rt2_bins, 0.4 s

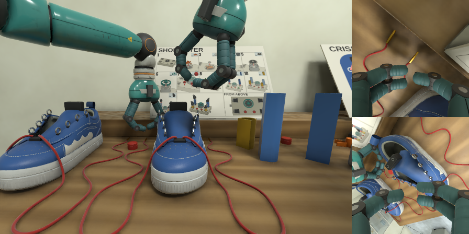R 491 -32 168, 24 35 -91, -63 -66 -42, 18, tips 0 -18 130, 12 17 130, -12 17 130. L 632 89 37, -1 0 -100, 55 -84 -1, 7, tips 0 12 129, 12 -12 130, -12 -12 130. Base. Head 0 10. Camera 187 -1 157, 98 0 -17, 0 -100 0

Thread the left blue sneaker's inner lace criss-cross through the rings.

0 128 128 128 128 128 128 218 128 128 128 128 128 128 128 128 128 131 127 106 128 127 126 243 128 128 128 128 128 129 128 128 129 128 128 128 128 128
